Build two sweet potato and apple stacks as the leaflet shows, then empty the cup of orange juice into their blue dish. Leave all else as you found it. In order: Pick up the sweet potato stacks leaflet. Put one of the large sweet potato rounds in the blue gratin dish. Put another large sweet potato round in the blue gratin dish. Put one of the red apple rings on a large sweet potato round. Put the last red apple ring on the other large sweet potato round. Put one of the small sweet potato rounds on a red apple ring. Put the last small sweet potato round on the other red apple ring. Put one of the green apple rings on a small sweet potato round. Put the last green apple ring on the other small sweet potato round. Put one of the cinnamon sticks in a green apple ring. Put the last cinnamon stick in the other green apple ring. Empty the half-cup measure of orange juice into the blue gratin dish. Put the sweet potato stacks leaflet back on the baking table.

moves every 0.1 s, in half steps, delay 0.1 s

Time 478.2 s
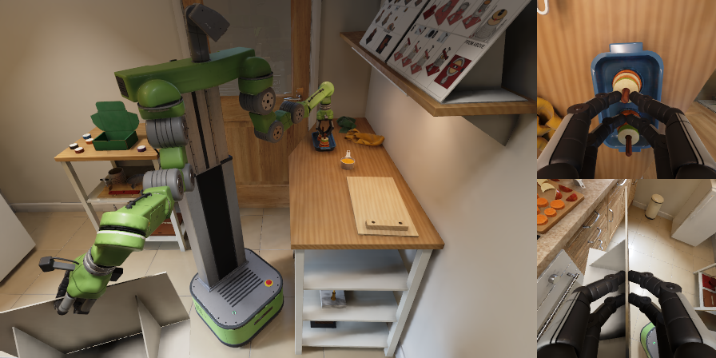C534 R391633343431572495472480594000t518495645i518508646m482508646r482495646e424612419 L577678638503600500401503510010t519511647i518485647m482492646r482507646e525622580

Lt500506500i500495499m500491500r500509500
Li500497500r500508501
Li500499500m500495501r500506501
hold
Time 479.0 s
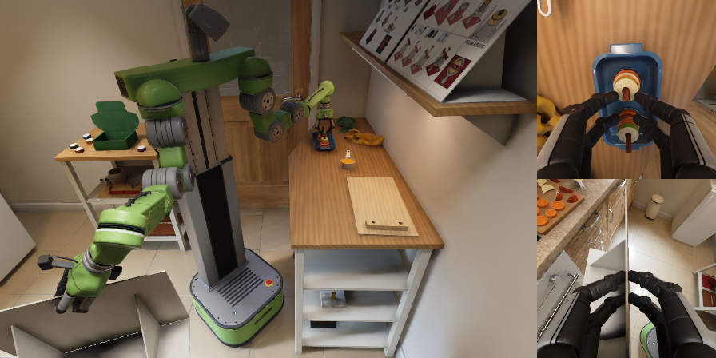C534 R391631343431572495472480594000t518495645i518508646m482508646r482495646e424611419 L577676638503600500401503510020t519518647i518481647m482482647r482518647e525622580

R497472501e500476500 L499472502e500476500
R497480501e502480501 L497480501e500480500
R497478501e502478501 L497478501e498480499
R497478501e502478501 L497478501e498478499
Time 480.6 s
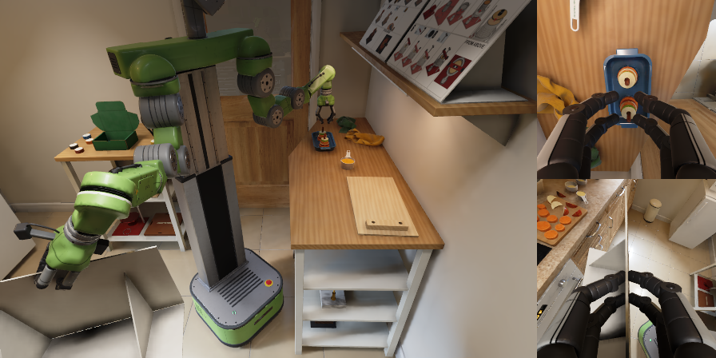C534 R391612343431572495472480594000t518495645i518508646m482508646r482495646e424592418 L577657638503600500401503510020t519518647i518481647m482482647r482518647e526605581

R497478501e500480500 L497478501e500480500
R497478501e500480500 L499478502e500482500
R497480501e500482500 L499482502e498482499
R497482503e501482503 L497484501e499482497
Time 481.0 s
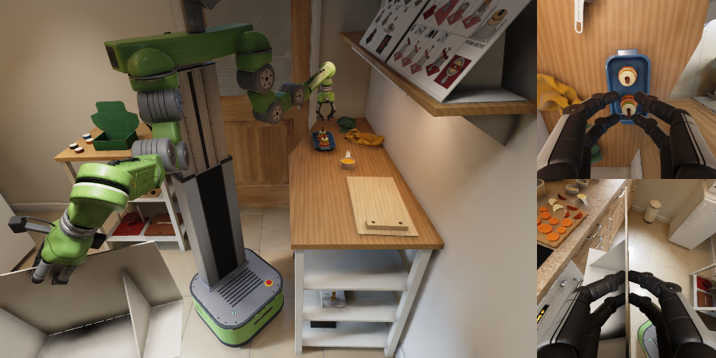C534 R391609343431572495472480594000t518495645i518508646m482508646r482495646e424588418 L577653638503600500401503510020t519518647i518481647m482482647r482518647e526600581

R497480503e501480503 L497482501e499482497
R497484501e502484501 L497484501e498484499
Re502490501 L497492501e498490499
hold
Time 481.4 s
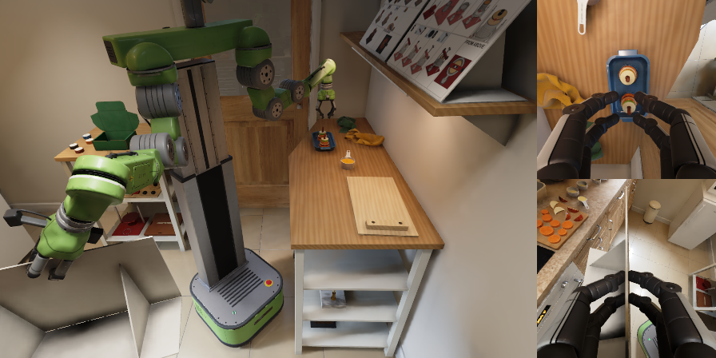C534 R391605343431572495472480594000t518495645i518508646m482508646r482495646e424584418 L577650638503600500401503510020t519518647i518481647m482482647r482518647e526597581

hold
Re502498501 Le498500499
hold
hold
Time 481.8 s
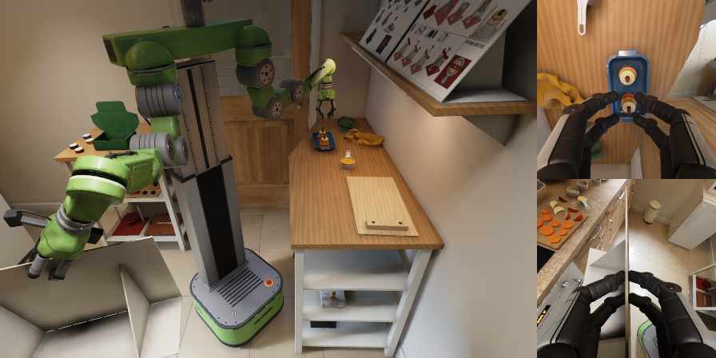C534 R391605343431572495472480594000t518495645i518508646m482508646r482495646e424584419 L577650638503600500401503510020t519518647i518481647m482482647r482518647e526596581

hold
hold
L498498499
L499500497 B499501500
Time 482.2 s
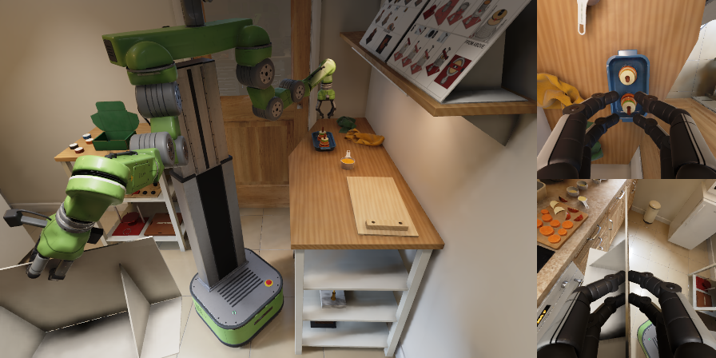C534 R391605343431572495472480594000t518495645i518508646m482508646r482495646e424583419 L577650638503600500401503510020t519518647i518481647m482482647r482518647e526596581

L500500494 B498502501
L500500494 B497502501
L500500494 B497502501
L499500489 B496503501
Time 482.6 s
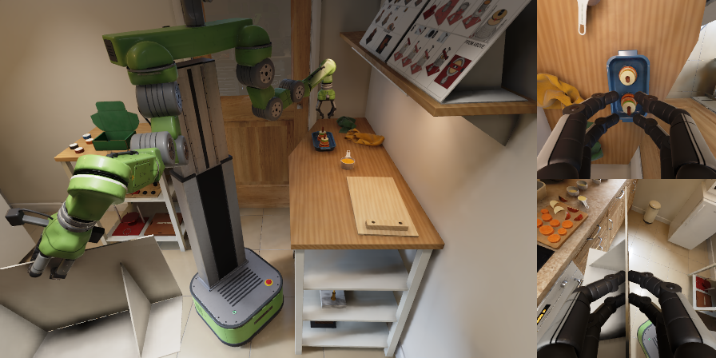C534 R391605344431572494471480594000t518495645i518508646m482508646r482495646e424583419 L577650638503600500401503510020t519518647i518481647m482482647r482518647e525596581

L501498485 B496504502
L503498486 B495504502
L503498484 B495504502
L504500482 B494505502
